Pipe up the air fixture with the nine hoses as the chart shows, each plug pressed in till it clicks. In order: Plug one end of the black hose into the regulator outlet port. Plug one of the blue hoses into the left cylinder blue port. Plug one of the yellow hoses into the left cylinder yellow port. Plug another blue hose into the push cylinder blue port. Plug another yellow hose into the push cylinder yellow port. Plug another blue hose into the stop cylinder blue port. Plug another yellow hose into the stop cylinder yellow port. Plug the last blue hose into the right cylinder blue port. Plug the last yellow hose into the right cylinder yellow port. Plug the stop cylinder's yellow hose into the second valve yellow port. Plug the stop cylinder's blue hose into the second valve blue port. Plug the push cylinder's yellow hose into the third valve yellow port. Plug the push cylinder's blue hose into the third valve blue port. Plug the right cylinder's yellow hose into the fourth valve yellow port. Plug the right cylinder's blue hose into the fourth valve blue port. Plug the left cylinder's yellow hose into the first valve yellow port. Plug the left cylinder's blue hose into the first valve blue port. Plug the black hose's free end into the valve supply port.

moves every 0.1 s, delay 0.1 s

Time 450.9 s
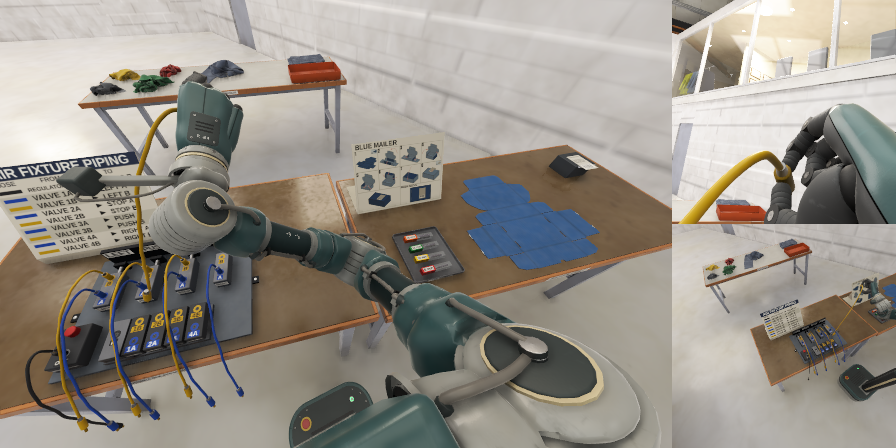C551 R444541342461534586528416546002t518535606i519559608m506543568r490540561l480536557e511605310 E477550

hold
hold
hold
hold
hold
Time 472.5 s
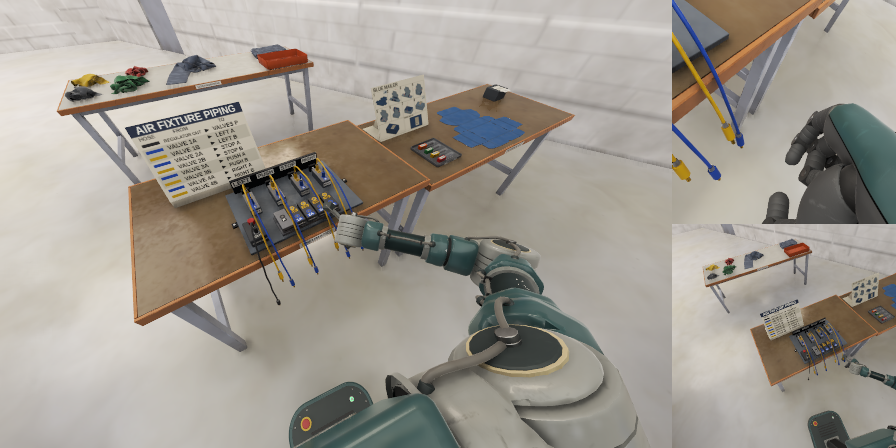C551 R514659358481598511573507568014t517526606i517568608m506543574r490540566l479539560e581598303 E477550

R495547506
R494546509e482516499
R493543510e480514501
R495525507
R498508501
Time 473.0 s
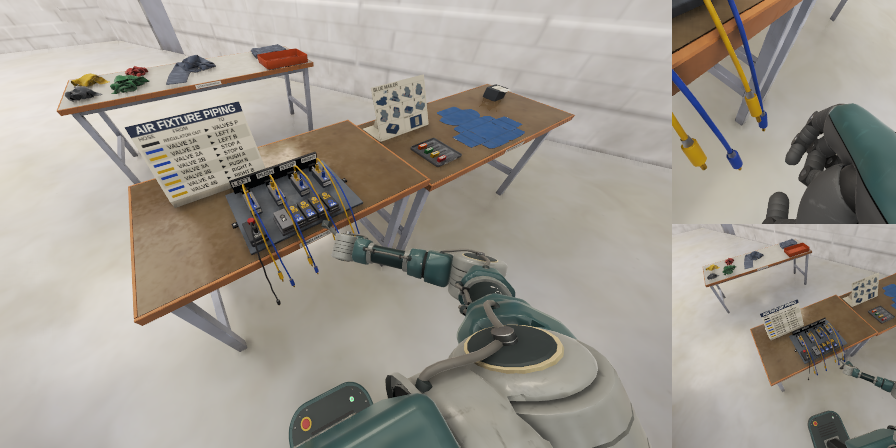C551 R511684362480598510574508567014t517526606i517568608m506543574r490540566l479539560e572608301 E477550

R500499499
hold
hold
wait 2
R499499500
hold
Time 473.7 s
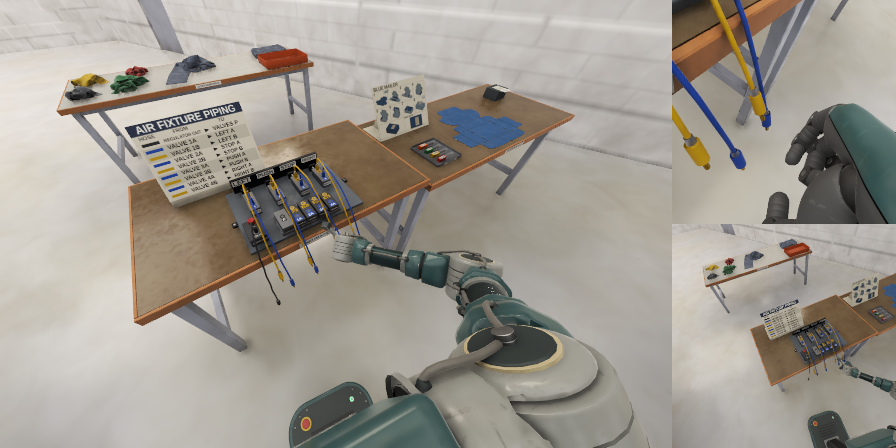C551 R511684363480597510574508567014t517526606i517568608m506543574r490540566l479539560e571609301 E477550

hold
hold
R487508516495500499500
R475516532490499497500
R470519535491499497500
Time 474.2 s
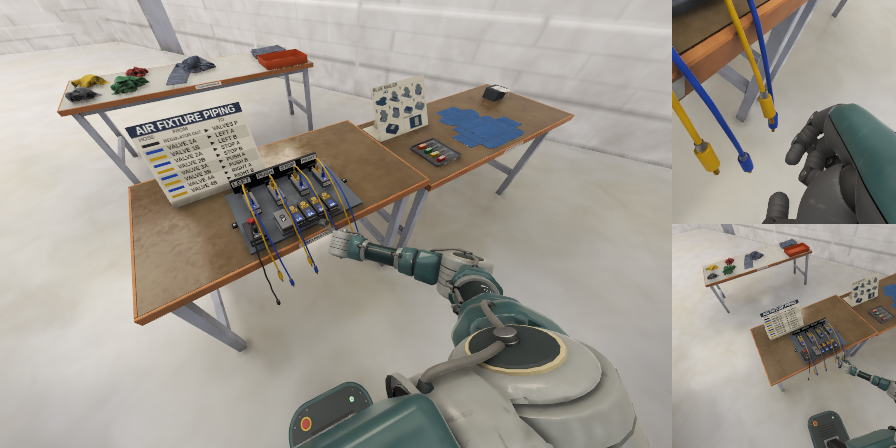C551 R507687368481598505574510567014t517526606i517568608m506543574r490540566l479539560e566610303 E477550

R475517527494500498500
R486509514
hold
hold
hold
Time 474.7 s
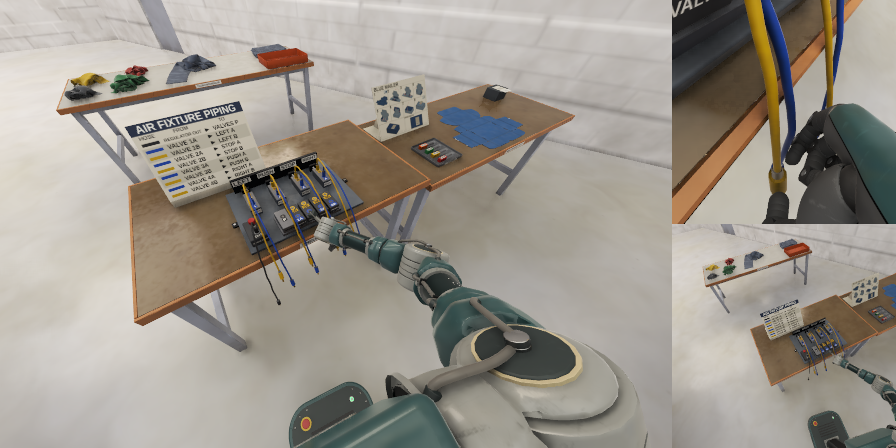C551 R499692377484599498573514566014t517526606i517568608m506543574r490540566l479539560e547611308 E477550

hold
hold
R499500498
hold
hold
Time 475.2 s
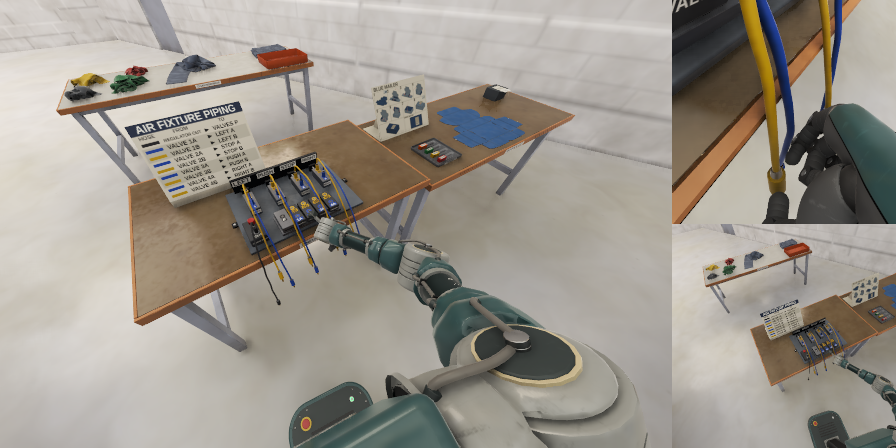C551 R499693377484599498574514566014t517526606i517568608m506543574r490540566l479539560e547611308 E477550

hold
R498502501t500504500i501495500
R497504503
R497503502i501495500
Rt500502500i500495500
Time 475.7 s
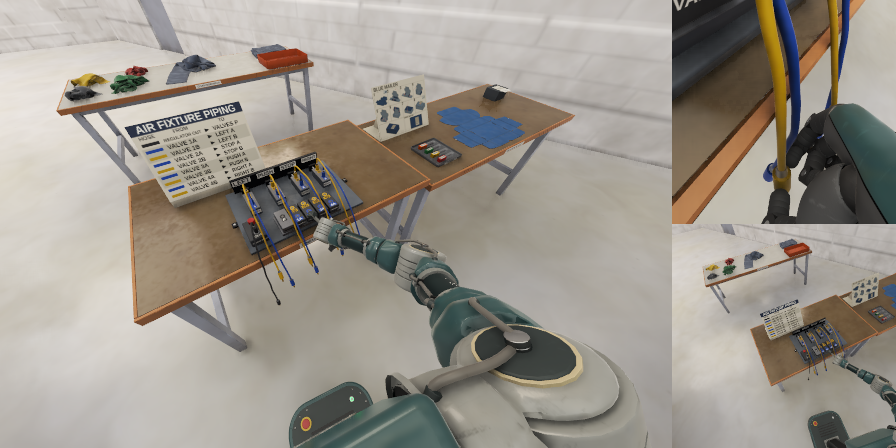C551 R499694378484599498574514566009t518529606i518564608m506543574r490540566l479539560e545611308 E477550

Ri500495500
Rt500502500i500495500
Rt500503500i501495500
Rt500499500i500499499
R499499499t501510495i502490494m500500498r500500498l500501499
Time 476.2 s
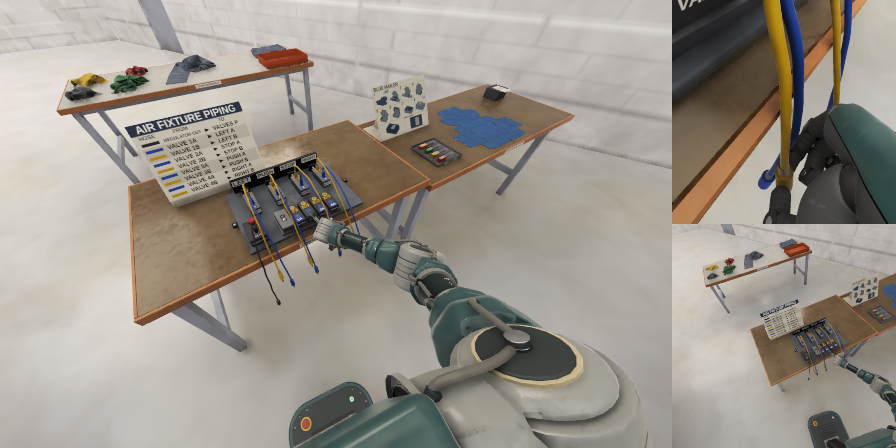C551 R498694378484599498574514566004t517532607i518558609m506543574r490540566l479539560e544611308 E477550

Rt502520490i504482488m500500497r500500497l500500497
Rt503526485i505477483m500500497
Rm500500497r500500497l501500497
Rt504525484i506476482m500500497r500500497
Rt504525483m500500497r500500497l501501498
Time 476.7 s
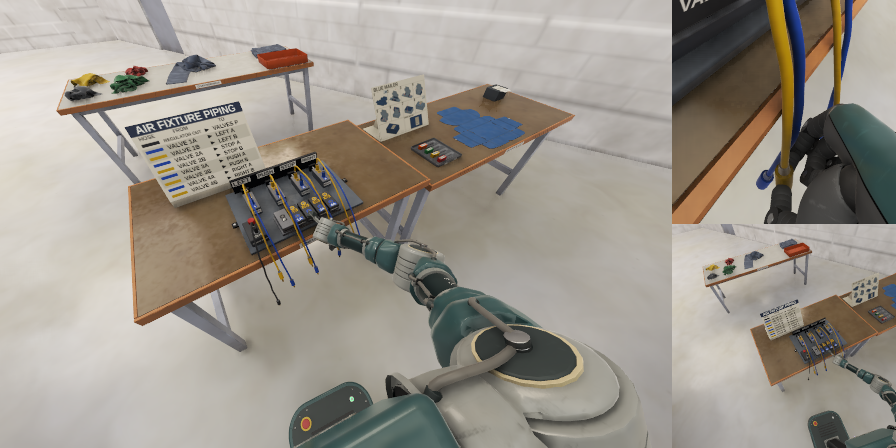C551 R498694378484599498574514566002t517533606i519558609m507543570r490540562l479539556e544611309 E477550

Ri506475481m500500497r500500497l500500498
hold
R500499499t503526482m500500497r500501497l500500498
hold
hold
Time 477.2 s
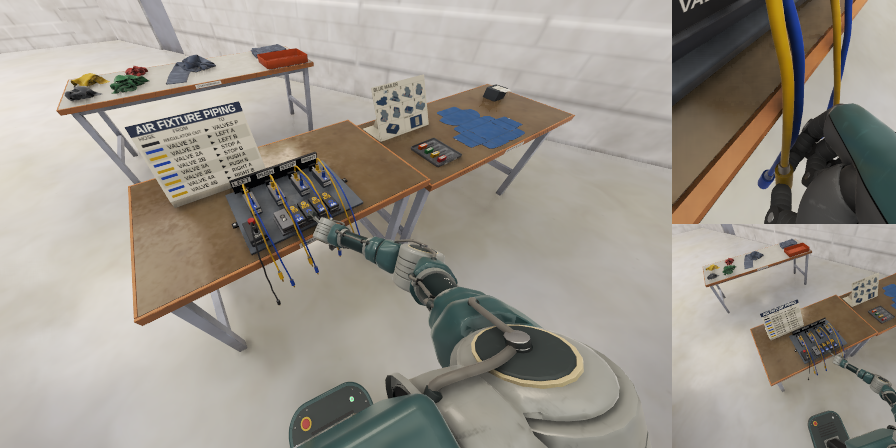C551 R498694378484599498573514566002t517534607i518559609m507543566r491541558l479540553e544611309 E477550

R500499499t504526482i506474479m500501498r499501498l500501499
hold
hold
Rm500501499r500502499l500501499
Rl502497503
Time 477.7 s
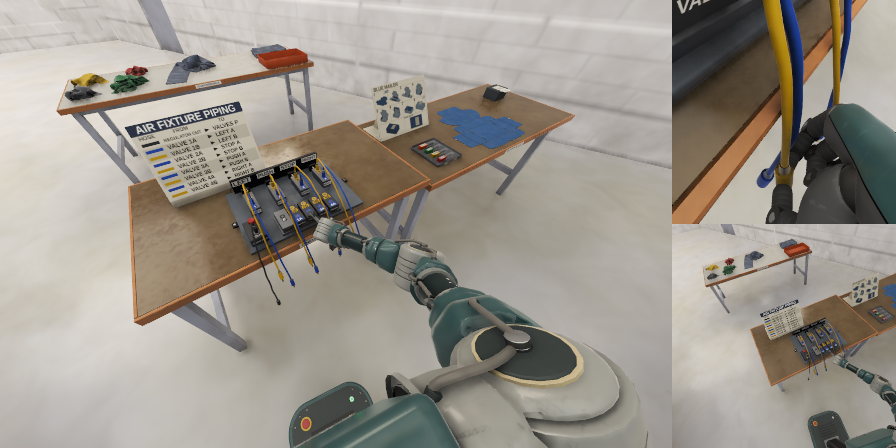C551 R498694378484599498574514566002t517534607i519559610m507544563r490542556l478541552e545611309 E477550

Rl502497503
hold
hold
hold
hold
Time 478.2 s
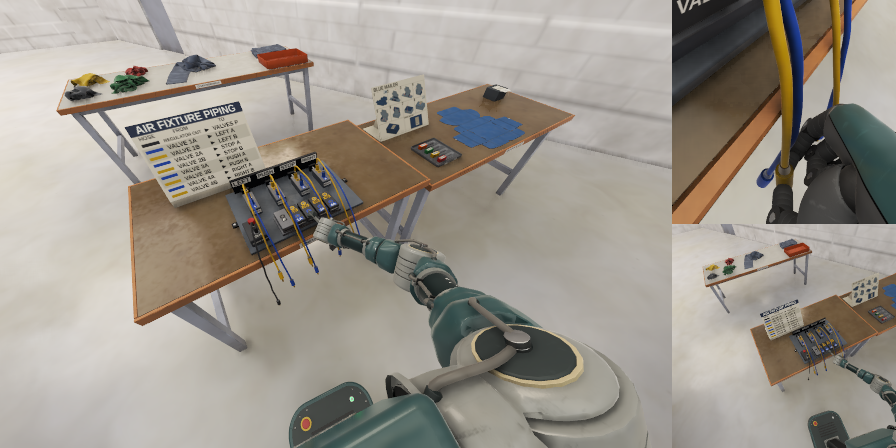C551 R498694378484599498574514566003t516534607i519559610m507545563r490543556l480538554e545611309 E477550

hold
hold
hold
hold
hold
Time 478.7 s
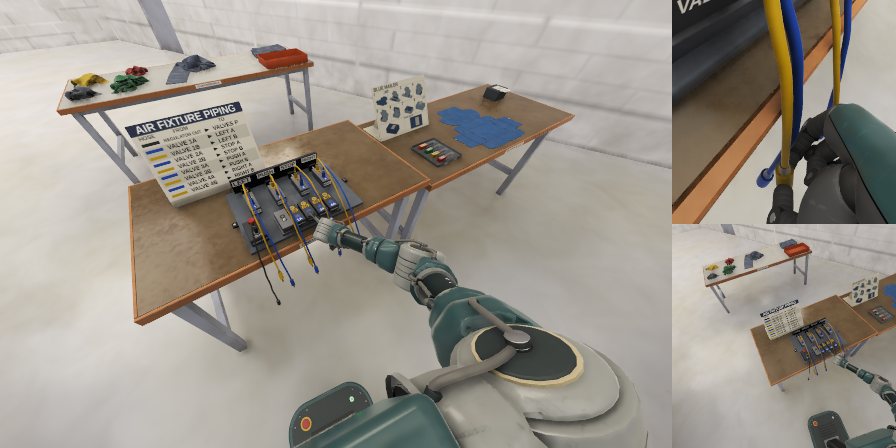C551 R498694378484599498574514566002t516534607i519559610m507545563r490543556l480538554e545611309 E477550

hold
hold
R501496497
R506482488e523494500
R512465479
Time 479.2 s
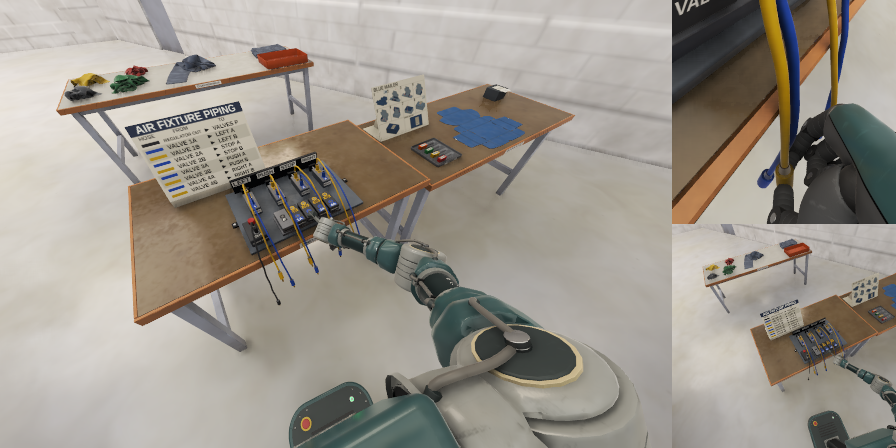C551 R499693377484599498574514566002t516535606i519559610m507545563r490543556l480538554e545611308 E477550

R513455477502500501500
R507451480505500503500
R500449487508500504500
R495449493510500505500e522487500
R491448497511501506500e517486503
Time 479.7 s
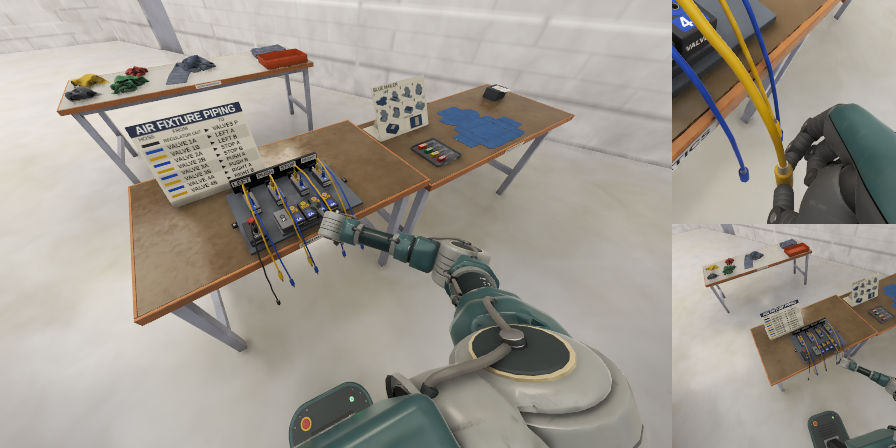C551 R502668369479598507573511567002t516535606i519559610m507545563r490543556l480538554e565606307 E477550

R488449500512501506500
R482455508512500506500
R476462517512500506500
R469473525510501505500
R466483531508501505500e470499514
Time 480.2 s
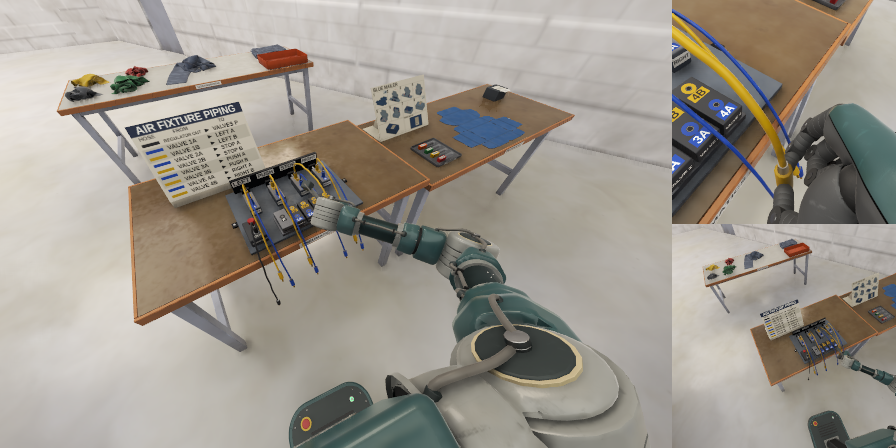C551 R493644374468591528573504568002t516535606i519559610m507545563r490543556l480538554e567602310 E477550

R464488534508500504500e467498514
R465492534508500504500e465498512
R467500534507501503500e462499509
R469510535506501503500e459499507
R473522534
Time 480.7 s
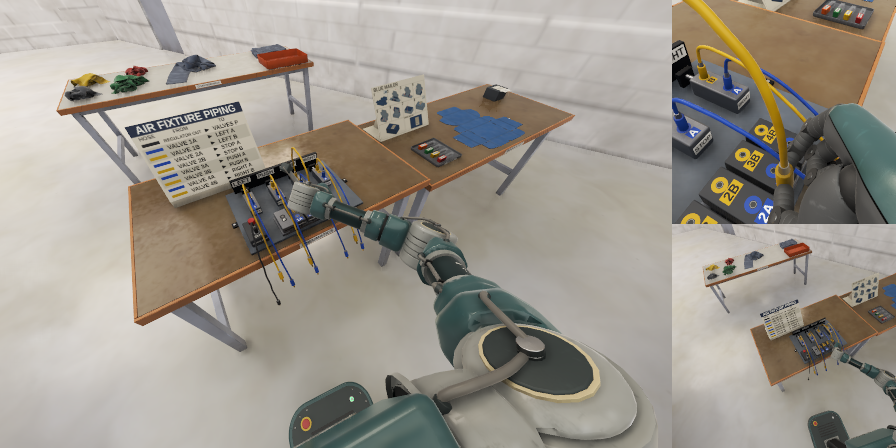C551 R474641394463584539574501568002t515535606i519559610m507545563r490543556l480538554e548601316 E477550

R479529529
R489521516501500500500
hold
hold
hold
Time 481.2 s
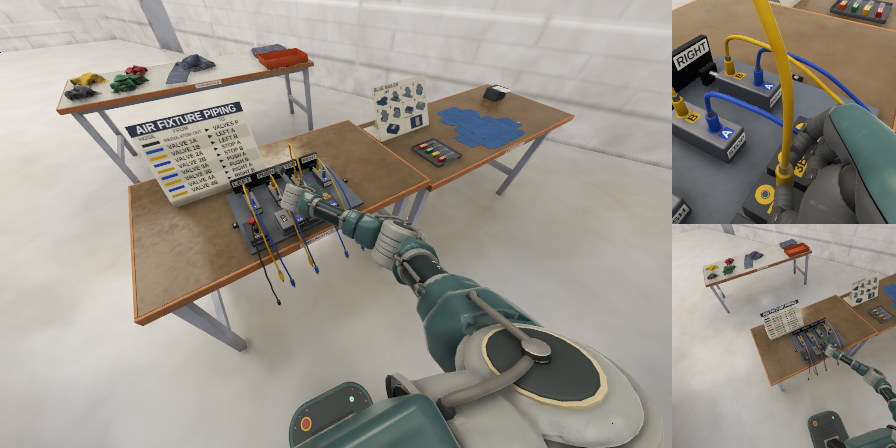C551 R467650404462583541574500568002t515535606i519559610m507545563r490543556l480538554e533601317 E477550

hold
R498500499
hold
hold
R494511508502500501500
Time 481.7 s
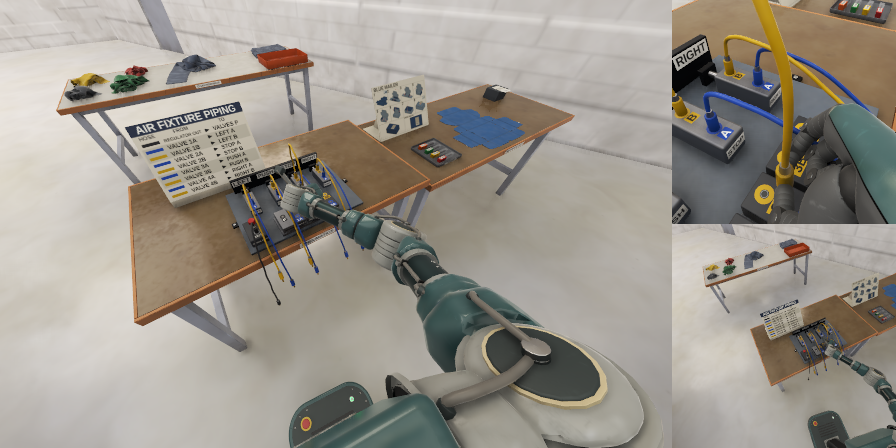C551 R467650404462583541574500568002t515535606i519559610m507545563r490543556l480538554e533601317 E477550

R489522516503500501500
R491517512
R496505503
hold
R501499498
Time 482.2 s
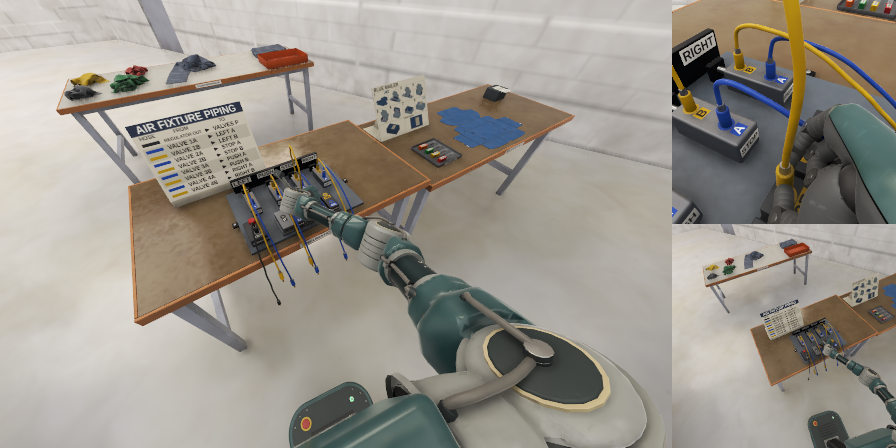C551 R463656409461581543574499568002t515535606i519559610m507545563r490544556l480538554e525601316 E477550

hold
hold
hold
R499500499
hold
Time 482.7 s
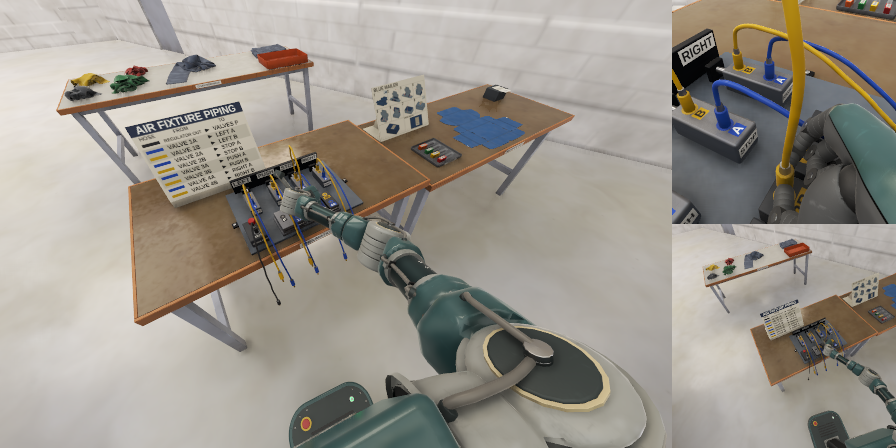C551 R464656409461581544574499568002t515535606i519559610m507545563r490544556l480538554e525601316 E477550

R499499498
hold
hold
hold
R500501499
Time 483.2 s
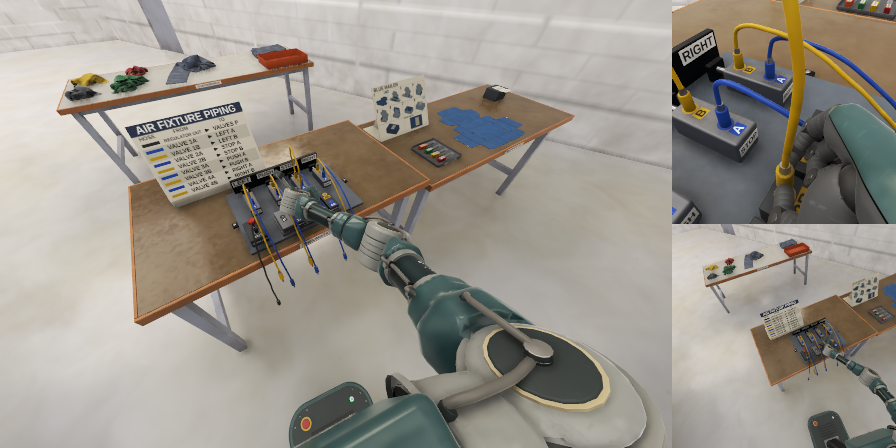C551 R463656409461581544574499568002t515535606i519559610m507545563r490544556l480538554e524601316 E477550

R500504499499500501500
R499506499498500501500
R499506499
R500507498
hold
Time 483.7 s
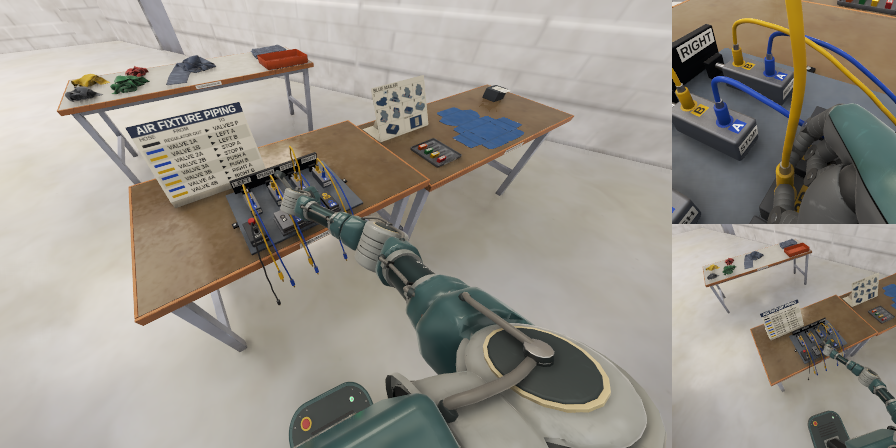C551 R463658410460581543574501568002t515535606i519559610m507545563r490544556l480538554e523601317 E477550

hold
hold
hold
hold
hold
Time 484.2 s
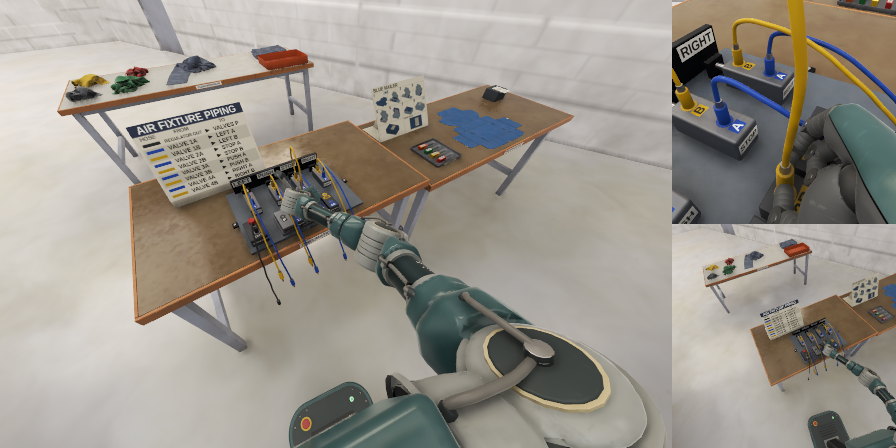C551 R463658410460581543574501568002t515535606i519559610m507545563r490544556l480538554e523601317 E477550

R500506497
hold
R500506498
hold
hold
R500502498
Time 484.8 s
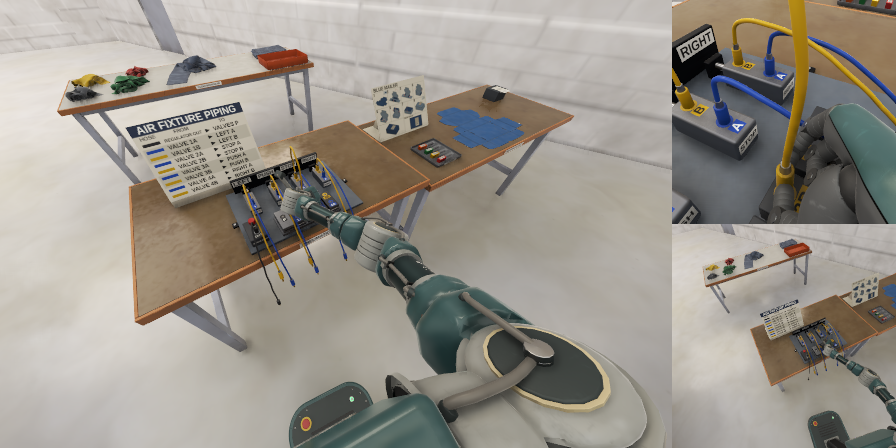C551 R463658410460581543574501568002t515535606i519559610m507545563r490544556l480538554e523601317 E477550

R500498498
R500494498
R500491498
hold
R499497498
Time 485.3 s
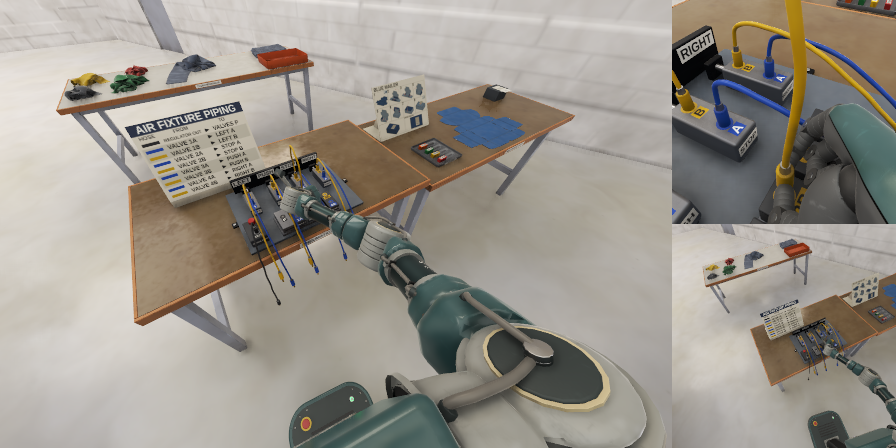C551 R464656409461582542574501567002t515535606i519559610m507545563r490544556l480538554e525601316 E477550

R499498498
hold
hold
hold
hold
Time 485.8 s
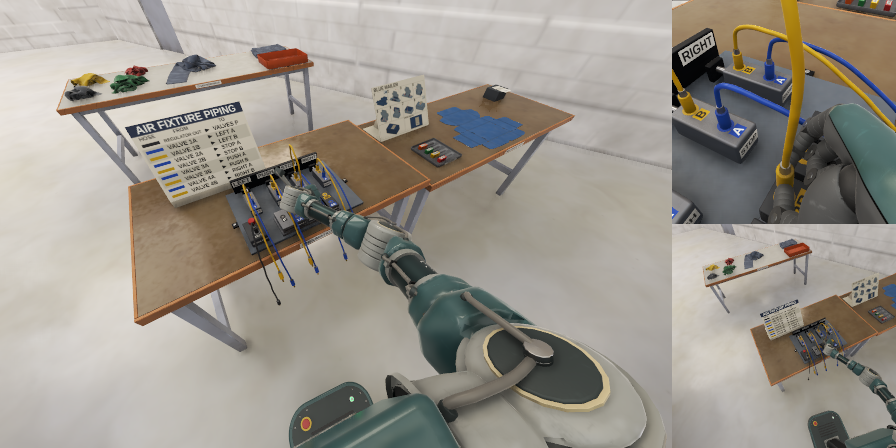C551 R463655409460582542574501568002t515535606i519559610m507545563r490544556l480538554e525601316 E477550

hold
hold
hold
R500502498
R499507499501499498500
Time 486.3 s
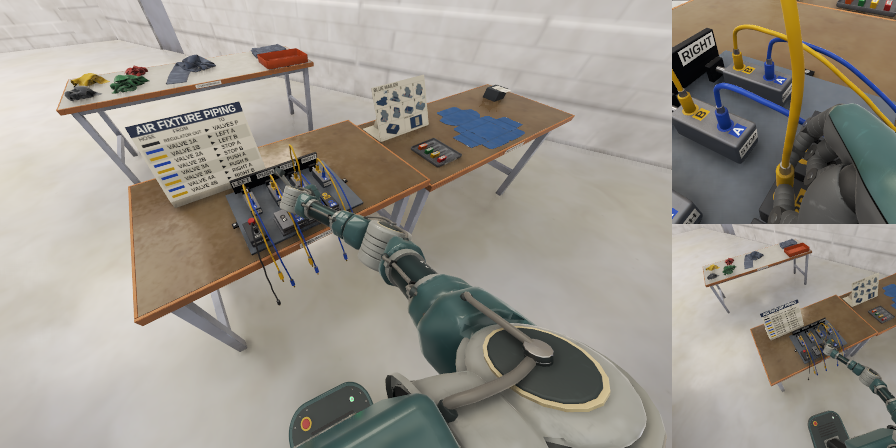C551 R463655409460582542574501568002t515535606i519559610m507545563r490544556l480538554e525601316 E477550

R499510499
R499508499501500499500
R501507498
R501507499
hold
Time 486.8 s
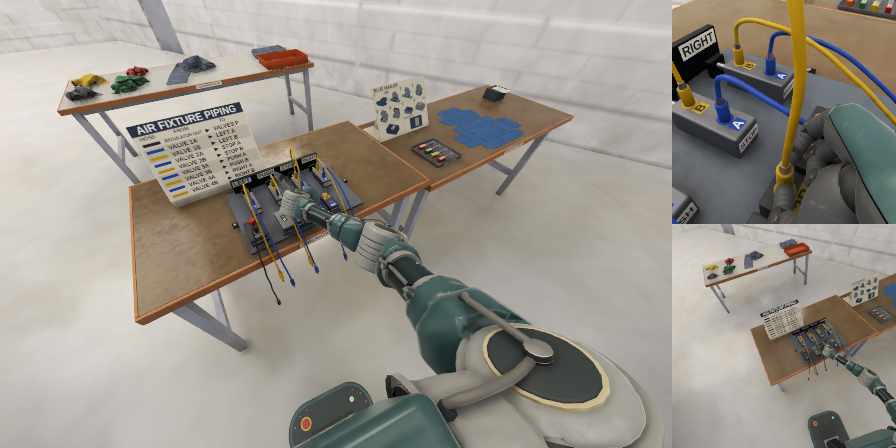C551 R463659410462582543573499568002t515535606i519559610m507545563r490544556l480538554e523602316 E477550

R501504499
R502505499
hold
R502506499
hold
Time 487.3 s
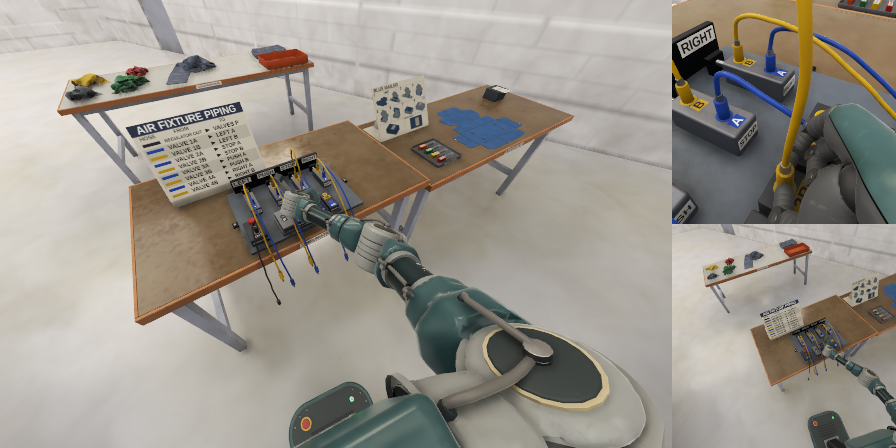C551 R463659409461582543573499568002t515535606i519559610m507545563r490544556l480538554e523602316 E477550

R502504499
R501505499
hold
hold
R502505499
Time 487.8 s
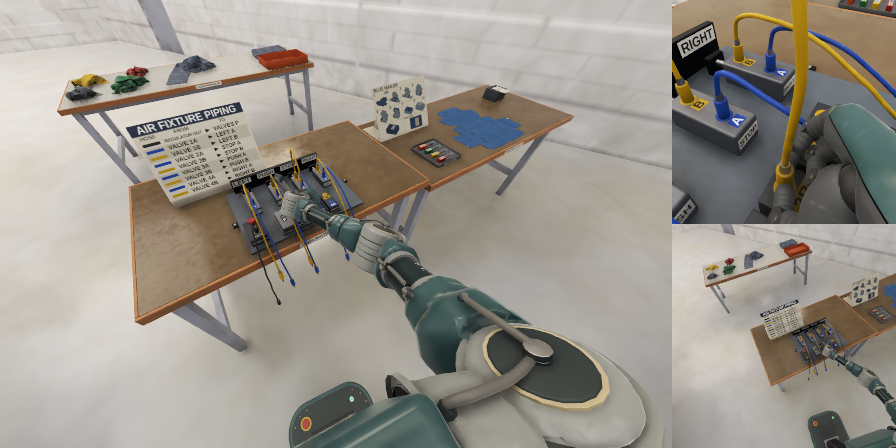C551 R463660410461582543573499568002t515535606i519559610m507545563r490544556l480538554e522602316 E477550

hold
hold
hold
hold
hold
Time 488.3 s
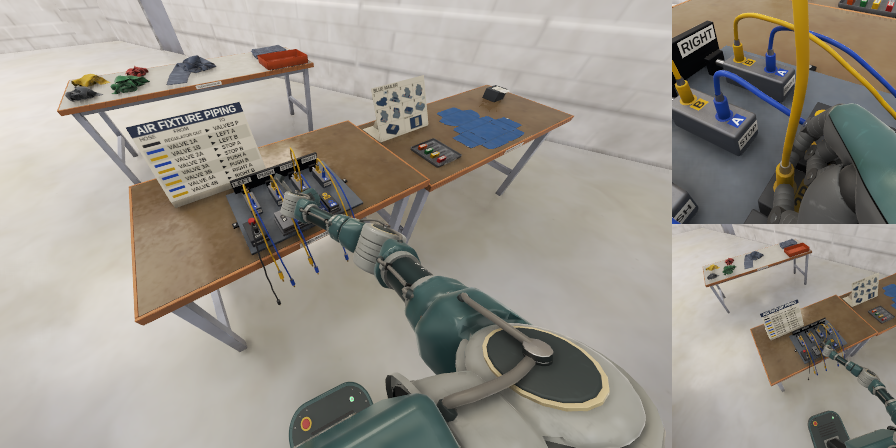C551 R463660410461582543573499568002t515535606i519559610m507545563r490544556l480538554e522602316 E477550

hold
hold
hold
hold
hold
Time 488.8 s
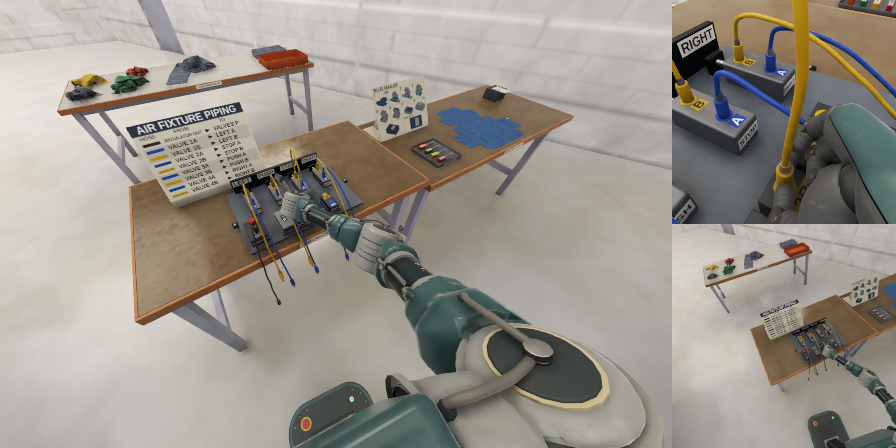C551 R463660410461582543573499568002t515535606i519559610m507545563r490544556l480538554e522602316 E477550

R502507499
R502510499501500500500
R502512498
R502515498
R502516499500501499500
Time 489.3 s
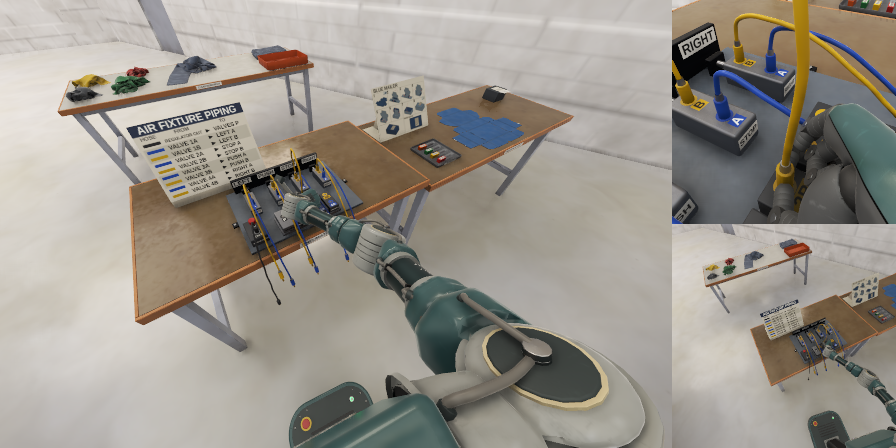C551 R463660410461581544573498568002t516535605i519559610m507545563r490544556l480538554e522602316 E477550

R502517499
R502515499
R502516498l499500501
R502518498
R502519498l498500501
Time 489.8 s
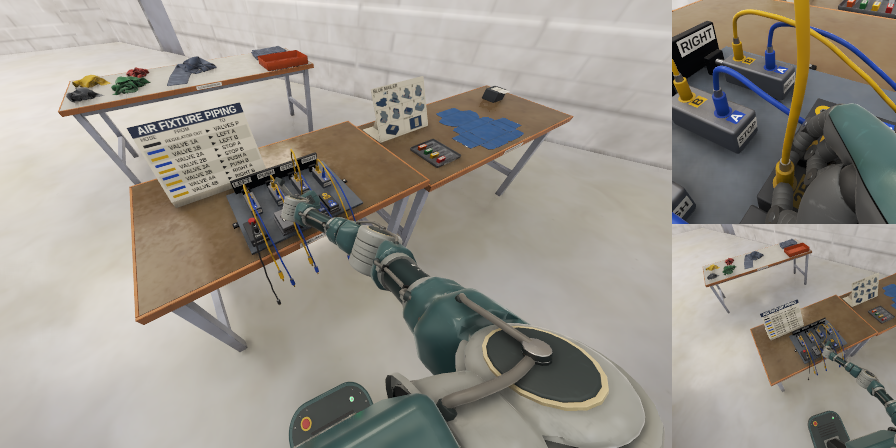C550 R463662411462580546573496568003t517535605i519559609m507545563r490544556l479538554e520602316 E477550

R502519498
R502519499l500500501
Rl502500501
hold
hold
